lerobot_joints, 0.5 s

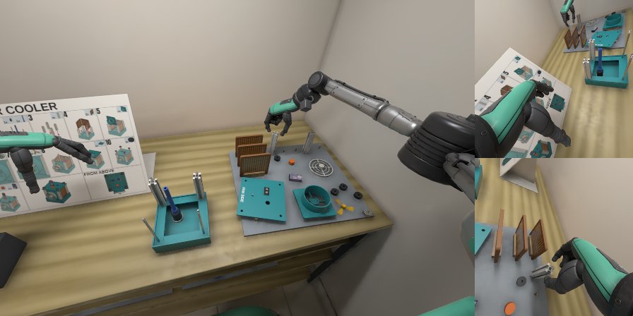R joints 77 44 -75 53 106 -60 -51, 632 -301 126, 0 0 -100, 64 77 0, 21, tips 15 21 124, 15 72 125, 6 43 75, -10 40 66, -22 39 60. L joints 49 63 -35 87 99 -77 -35, 501 322 192, -13 -11 -98, -64 77 0, 96, tips 15 12 123, 21 -106 124, 4 -106 125, -13 -107 122, -28 -104 102. Torso joints 310. Base. Head -14 41. Camera 109 -20 549, 69 -18 -70, -23 -97 1
{"right_j1.pos": 76.8, "right_j2.pos": 44.2, "right_j3.pos": -74.6, "right_j4.pos": 52.9, "right_j5.pos": 106.2, "right_j6.pos": -60.0, "right_j7.pos": -51.3, "right_grip.pos": 22, "right_thumb_x.pos": 15.1, "right_thumb_y.pos": 21.3, "right_thumb_z.pos": 124.1, "right_index_x.pos": 14.9, "right_index_y.pos": 71.8, "right_index_z.pos": 124.9, "right_middle_x.pos": 6.4, "right_middle_y.pos": 43.2, "right_middle_z.pos": 74.7, "right_ring_x.pos": -10.2, "right_ring_y.pos": 40.4, "right_ring_z.pos": 66.3, "right_little_x.pos": -21.7, "right_little_y.pos": 38.8, "right_little_z.pos": 59.8, "left_j1.pos": 48.6, "left_j2.pos": 63.0, "left_j3.pos": -34.6, "left_j4.pos": 86.6, "left_j5.pos": 99.5, "left_j6.pos": -77.3, "left_j7.pos": -34.7, "left_grip.pos": 100, "left_thumb_x.pos": 15.1, "left_thumb_y.pos": 12.0, "left_thumb_z.pos": 123.1, "left_index_x.pos": 21.1, "left_index_y.pos": -105.7, "left_index_z.pos": 124.2, "left_middle_x.pos": 4.0, "left_middle_y.pos": -106.2, "left_middle_z.pos": 125.3, "left_ring_x.pos": -12.5, "left_ring_y.pos": -106.9, "left_ring_z.pos": 121.5, "left_little_x.pos": -28.1, "left_little_y.pos": -104.4, "left_little_z.pos": 102.2, "t1.pos": 309.6, "forward.pos": 0.0, "left.pos": 0.0, "turn_left.pos": 0.0, "pan.pos": -13.6, "tilt.pos": 41.2}

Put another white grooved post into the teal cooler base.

{"right_j1.pos": 74.9, "right_j2.pos": 43.4, "right_j3.pos": -74.1, "right_j4.pos": 51.8, "right_j5.pos": 106.2, "right_j6.pos": -58.4, "right_j7.pos": -52.9, "right_grip.pos": 22, "right_thumb_x.pos": 15.2, "right_thumb_y.pos": 21.0, "right_thumb_z.pos": 124.1, "right_index_x.pos": 14.8, "right_index_y.pos": 71.9, "right_index_z.pos": 124.9, "right_middle_x.pos": 6.2, "right_middle_y.pos": 43.4, "right_middle_z.pos": 74.6, "right_ring_x.pos": -10.2, "right_ring_y.pos": 40.5, "right_ring_z.pos": 66.4, "right_little_x.pos": -21.4, "right_little_y.pos": 38.7, "right_little_z.pos": 59.9, "left_j1.pos": 48.6, "left_j2.pos": 63.0, "left_j3.pos": -34.6, "left_j4.pos": 86.6, "left_j5.pos": 99.5, "left_j6.pos": -77.3, "left_j7.pos": -34.7, "left_grip.pos": 100, "left_thumb_x.pos": 15.1, "left_thumb_y.pos": 12.0, "left_thumb_z.pos": 123.1, "left_index_x.pos": 21.1, "left_index_y.pos": -105.7, "left_index_z.pos": 124.2, "left_middle_x.pos": 4.0, "left_middle_y.pos": -106.2, "left_middle_z.pos": 125.3, "left_ring_x.pos": -12.5, "left_ring_y.pos": -106.9, "left_ring_z.pos": 121.5, "left_little_x.pos": -28.1, "left_little_y.pos": -104.4, "left_little_z.pos": 102.2, "t1.pos": 309.6, "forward.pos": 0.0, "left.pos": 0.0, "turn_left.pos": 0.0, "pan.pos": -13.5, "tilt.pos": 41.2}
